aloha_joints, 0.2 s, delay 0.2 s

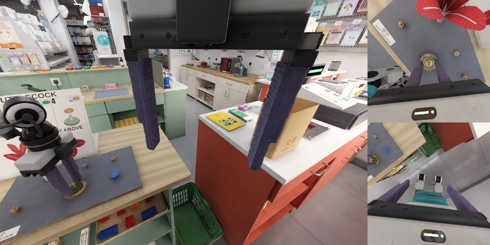R joints 143 5 -93 82 -38 98 -100, 302 41 310, 0 0 -100, 0 -100 0, 128. L joints 68 94 -62 118 -86 95 -46, 331 445 40, 0 0 -100, 94 33 0, 40. Torso joints 297. Base. Camera 157 24 431, 84 23 -50, 27 -96 0
[1.193, 1.636, -1.082, 2.059, -1.497, 1.658, -0.805, 0.31, 2.494, 0.081, -1.621, 1.428, -0.659, 1.718, -1.748, 1.00, 0.297, 0.000, 0.000, 0.000]

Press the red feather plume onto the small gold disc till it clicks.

[1.228, 1.533, -1.014, 2.050, -1.605, 1.884, -0.768, 0.31, 2.494, 0.081, -1.621, 1.428, -0.659, 1.718, -1.747, 1.00, 0.297, 0.000, 0.000, 0.000]
